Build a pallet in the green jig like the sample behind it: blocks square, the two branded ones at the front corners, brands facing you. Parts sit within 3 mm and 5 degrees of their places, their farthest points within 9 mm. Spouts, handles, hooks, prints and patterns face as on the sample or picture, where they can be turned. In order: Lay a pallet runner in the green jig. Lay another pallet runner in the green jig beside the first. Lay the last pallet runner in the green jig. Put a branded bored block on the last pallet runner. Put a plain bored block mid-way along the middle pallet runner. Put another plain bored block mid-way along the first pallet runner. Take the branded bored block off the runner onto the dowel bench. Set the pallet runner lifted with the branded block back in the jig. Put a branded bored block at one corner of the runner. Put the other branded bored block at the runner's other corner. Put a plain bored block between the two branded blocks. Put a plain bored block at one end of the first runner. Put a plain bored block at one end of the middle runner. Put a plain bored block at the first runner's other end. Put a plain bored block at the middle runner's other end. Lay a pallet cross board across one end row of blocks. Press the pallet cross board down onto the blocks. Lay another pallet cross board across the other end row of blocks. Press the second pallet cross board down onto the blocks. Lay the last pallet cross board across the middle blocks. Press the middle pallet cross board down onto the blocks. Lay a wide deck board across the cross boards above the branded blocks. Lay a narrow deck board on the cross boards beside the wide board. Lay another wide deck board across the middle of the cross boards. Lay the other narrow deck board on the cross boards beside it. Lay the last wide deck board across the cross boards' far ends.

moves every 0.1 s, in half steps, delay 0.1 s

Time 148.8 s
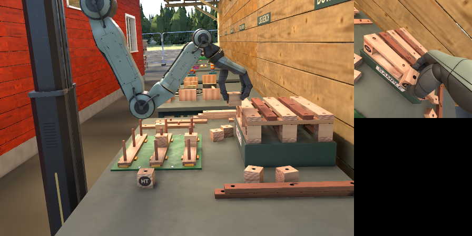C513 R553554575500600500599500512044t519525648i527588650m505588650r484581646e463557568

B500500517
R501498497 B500500509
B498500503
R499500498 B493500499
B485500498
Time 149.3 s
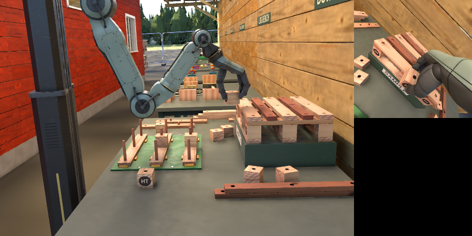C513 R552554580500600500599500515044t519525648i527588650m505588650r484581646e462557569

B476500497
B468500496
B461500496
B455500496
B449500495
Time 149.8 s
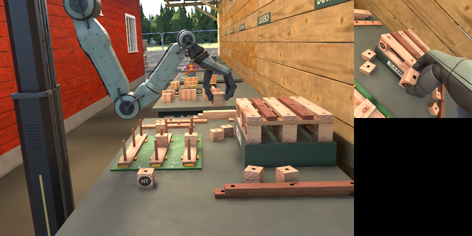C513 R533554575500600500599500514044t519525648i527588650m505588650r484581646e443557565

B445501494
B442501493
B440500495
B440500496
B442500494
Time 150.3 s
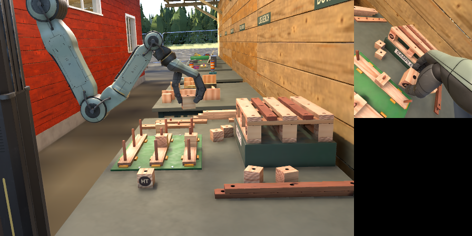C513 R501554567500600500599500511044t519525648i527588650m505588650r484581646e411557560

B444501494
B447501494
B452500496
B458500498
B465500497
